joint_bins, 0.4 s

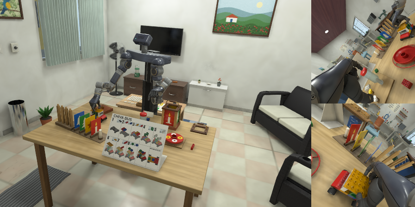R joints 15 41 -44 75 24 -68 14, 602 -68 96, -2 8 -100, 96 28 0, 37, tips 16 10 111, 16 79 111, 6 45 62, -10 43 56, -22 41 51. L joints 89 7 -22 134 60 -97 -53, 341 371 243, 46 14 -88, -87 28 -41, 54, tips 15 1 124, 15 -94 126, 6 -44 74, -10 -40 66, -22 -39 60. Torso joints 600. Base. Camera 1756 1389 906, -76 -53 -37, -59 80 6

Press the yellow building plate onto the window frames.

131 130 122 127 131 131 131 57 128 128 128 128 128 128 128 128 128 128 128 128 128 128 128 128 128 128 128 128 128 128 144 128 128 128 128 128 128 128 128 128 128 128 128 128 128 128 128 128 128 128
